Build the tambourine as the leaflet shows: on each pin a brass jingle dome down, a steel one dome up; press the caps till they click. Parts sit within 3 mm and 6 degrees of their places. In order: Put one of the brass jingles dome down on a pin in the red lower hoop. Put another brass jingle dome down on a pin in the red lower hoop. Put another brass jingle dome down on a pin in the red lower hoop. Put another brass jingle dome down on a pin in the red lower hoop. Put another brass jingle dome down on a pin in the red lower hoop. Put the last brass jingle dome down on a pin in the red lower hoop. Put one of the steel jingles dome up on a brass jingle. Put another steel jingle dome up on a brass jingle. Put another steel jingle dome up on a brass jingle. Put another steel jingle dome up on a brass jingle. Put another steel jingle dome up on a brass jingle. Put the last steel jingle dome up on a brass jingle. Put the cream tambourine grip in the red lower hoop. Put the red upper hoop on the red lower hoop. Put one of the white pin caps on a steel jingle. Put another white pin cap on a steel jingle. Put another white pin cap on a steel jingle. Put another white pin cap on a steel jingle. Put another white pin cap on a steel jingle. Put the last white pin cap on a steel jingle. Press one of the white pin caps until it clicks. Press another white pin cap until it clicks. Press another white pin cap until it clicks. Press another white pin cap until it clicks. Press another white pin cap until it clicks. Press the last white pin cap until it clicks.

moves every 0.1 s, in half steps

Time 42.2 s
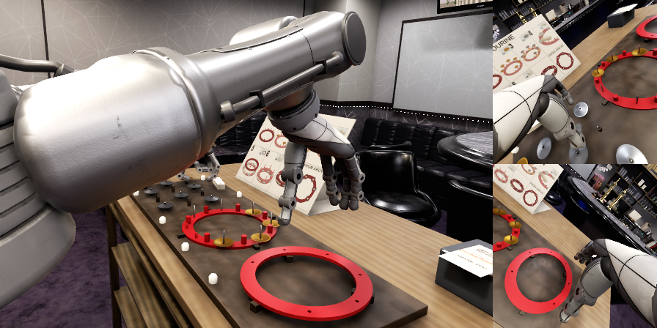C514 R525546378500600500580500560104t509490633i525612635m507613635r489613631e464514288 L465573499503599487401501483027t515479622i517420623m507453580r489457572e363513550

L397500559500518503500
L398500561500516503500
L400500560498516501500
L399500558498516501500
L400504557500514500500
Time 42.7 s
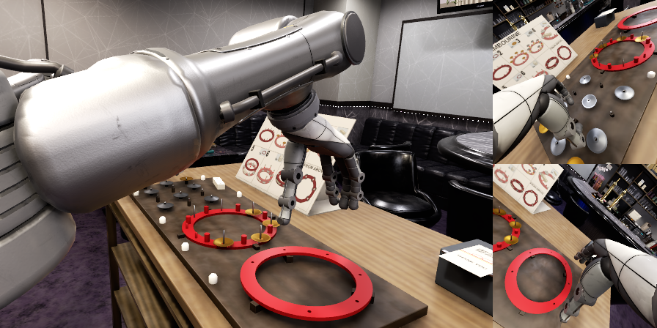C514 R525546378500600500580500560104t509490633i525612635m507613635r489613631e464514288 L439573514501599486400501498027t515479622i517420623m507453580r489457572e331506551

L407516552501512502500
L421530544500510503500
L449542529
L474546516498504501500
L491536504
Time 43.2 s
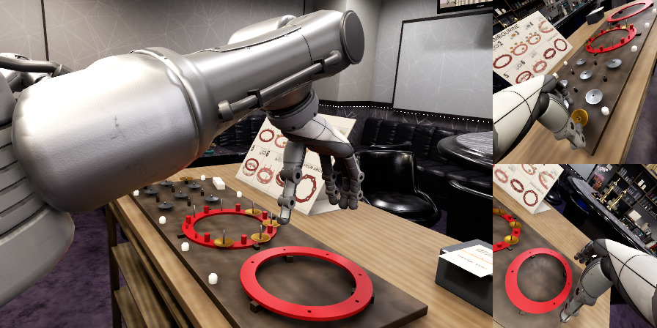C514 R525546378500600500580500560104t509490633i525612635m507613635r489613631e464514288 L423582523500599486400500505027t515479622i517420623m507453580r489457572e315504547

L497522500
L499508498
hold
hold
L498500501t500496500i500503500
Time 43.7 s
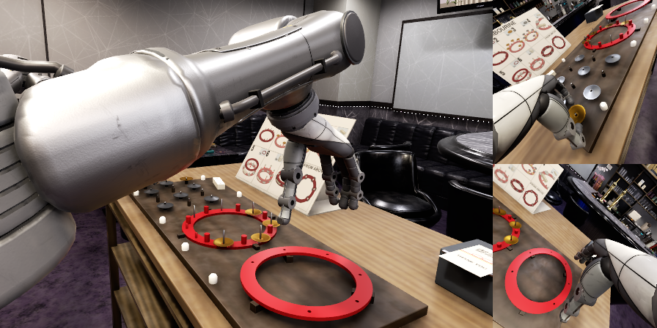C514 R525546378500600500580500560104t509490633i525612635m507613635r489613631e464514288 L422585523499599486400500506027t515479622i517420623m507453580r489457572e316505548

Lt501493500i501507500
L500498500t502490500i501510500
Lt500498500i500502500r500500499
Lt500497499i500503499m500500497r500500497
Lt501493498i501506498
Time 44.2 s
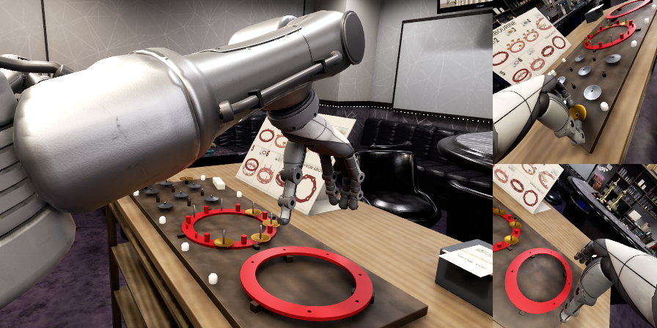C514 R525546378500600500580500560104t509490633i525612635m507613635r489613631e464514288 L423584524499599486400500505018t516474622i517426623m507453579r489457570e316505548

Lm500500496r500500497
Lt501493499m500500497r500500497
hold
Lm500500497r500500497
hold
L497498500m500500497r500499497
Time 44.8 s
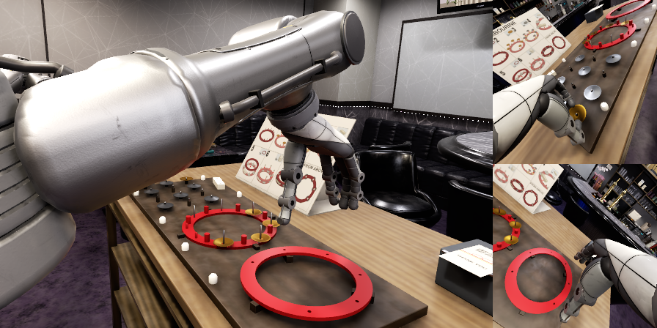C514 R525546378500600500580500560104t509490633i525612635m507613635r489613631e464514288 L423584524499599486400500505018t516473622i517426623m507453574r489456565e316505548

L497496500m500500497r500499497
L497490500
L499482498m500500497r500499497
L503472498502502499500
L508464494500504500500
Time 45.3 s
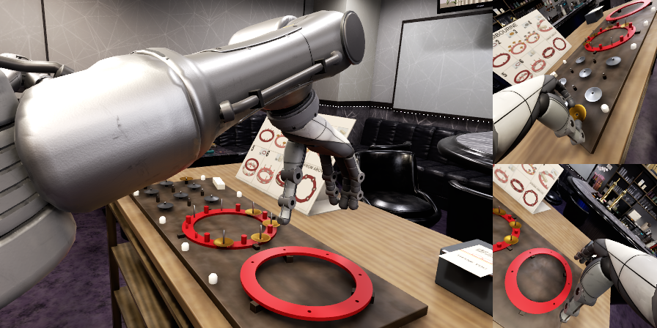C514 R525546378500600500580500560104t509490633i525612635m507613635r489613631e464514288 L423581523500599486400500506017t516473622i517426624m507453569r489455561e315504547

L525460480500506500500m500499498r500498499
L548460463500510500500e558494512
L569474448501514502500
L583486440500516500500
L586496435500516500500
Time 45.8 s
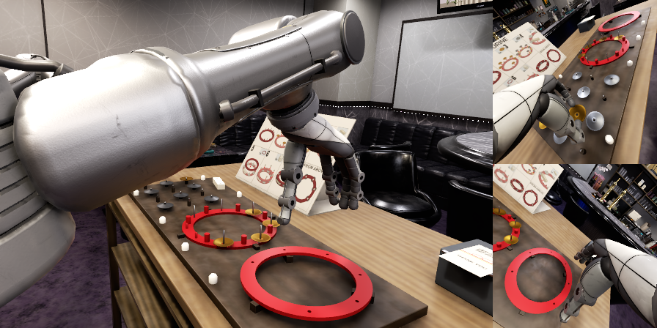C514 R525546378500600500580500560104t509490633i525612635m507613635r489613631e464514288 L437574514497599486401500516018t516473622i517426624m507452567r489453560e331504551

L586496435500518500500
L586496435500520497500
L586498435500520497500
L586498435499518498500e616512486
L586498435499518498500e612508478
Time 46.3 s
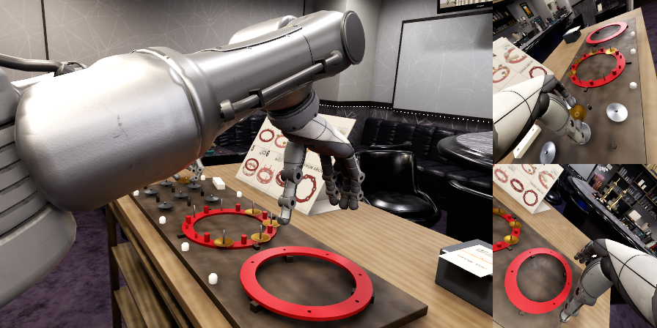C514 R525546378500600500580500560104t509490633i525612635m507613635r489613631e464514288 L460574497495599487405499532018t516473622i517426624m507452567r489453560e360508550

L586498435500518497500e612512471
L583500438500516497500e606514466
L578502441500514497500
L570506447500512497500
L550512464500508497500
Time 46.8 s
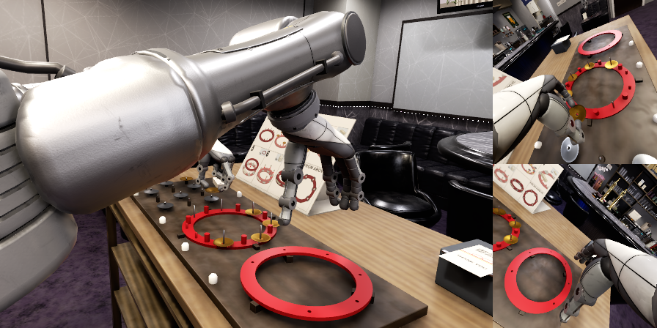C514 R525546378500600500580500560104t509490633i525612635m507613635r489613631e464514288 L481575481493599488411499546018t516473622i517426624m507452567r489453560e386511542

L528516480
hold
L500502500499500498500
hold
hold
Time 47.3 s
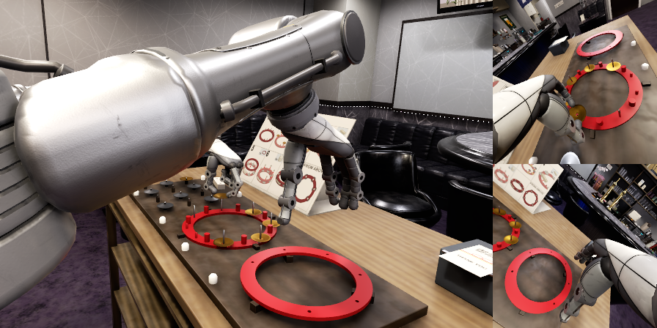C514 R525546378500600500580500560104t509490633i525612635m507613635r489613631e464514288 L485577478493599488412500547018t516473622i517426624m507452567r489453560e390513540

hold
L497500502
L500500503
L500504503
L498508501
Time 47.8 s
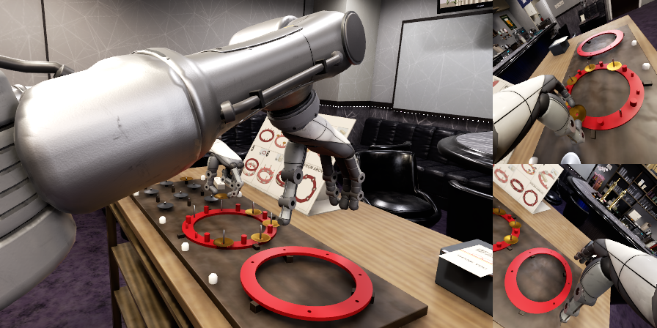C514 R525546378500600500580500560104t509490633i525612635m507613635r489613631e464514288 L486577479493599488412500547018t516473622i517426624m507452567r489453560e391513540

L497510500
L497510500
L497508500
L496508501
L496508501
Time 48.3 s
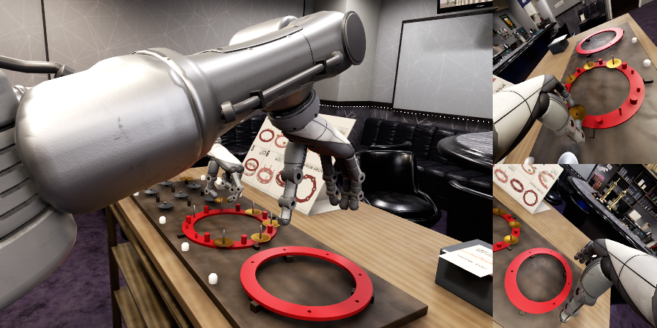C514 R525546378500600500580500560104t509490633i525612635m507613635r489613631e464514288 L486580478493599488412500547018t516473622i517426624m507452567r489453560e391515540

L497510500
L498510501
L498508501
L497508500
L497508500
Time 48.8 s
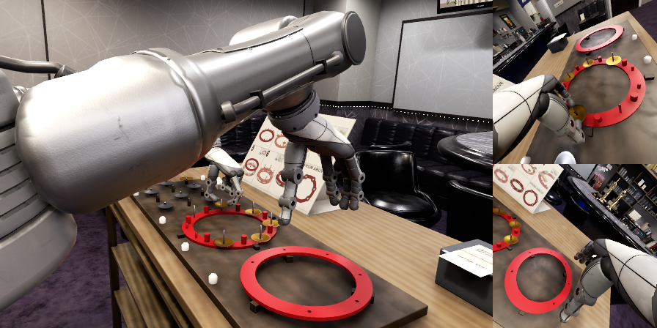C514 R525546378500600500580500560104t509490633i525612635m507613635r489613631e464514288 L486583479493599488412500547018t516473622i517426624m507452567r489453560e391517540

L497510500
L497510500
L496510501
L497508502e503498498
Le503496498
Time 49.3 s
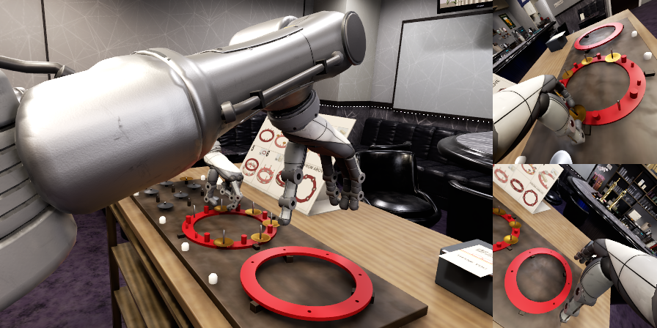C514 R525546378500600500580500560104t509490633i525612635m507613635r489613631e464514288 L486586479493599488412500547018t516473622i517426624m507452567r489453560e391518540

hold
hold
L497500500
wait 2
Lt501495498i501505498m500500501r500501501
Lt500499499i500501499m500501506r500502505
Lt499504500i499496500m500500508r500502507
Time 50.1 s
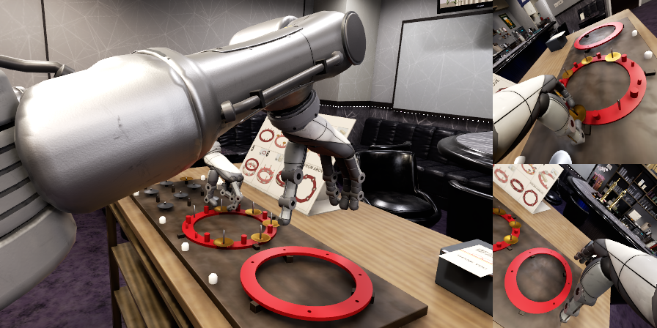C514 R525546378500600500580500560104t509490633i525612635m507613635r489613631e464514288 L486586479493599488412500547018t516473622i517426623m507452569r489454561e391517540

L497494500t499506500i499494500m500500509r500503510
L497480500t499507500i499494500m500500507
L497464502t499504500m500501505
L491452511t500501500i500499500r500500501
L483446524500502500500m500500501
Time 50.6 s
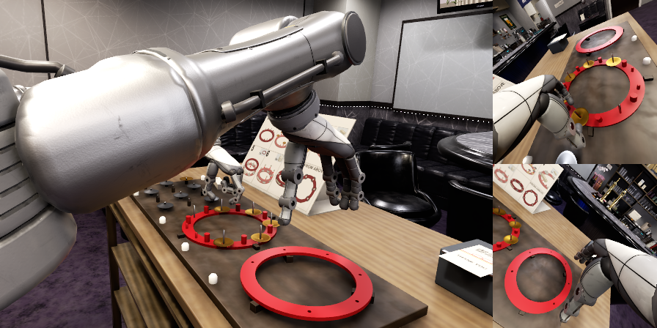C514 R525546378500600500580500560104t509490633i525612635m507613635r489613631e464514288 L485580479493599488412500547027t515479622i517419623m507453580r489457571e390514540

L470456554500504500500
L457470578500506500500
L447486595500506500500e435494530
L444494600500508500500
L444498600501508502500
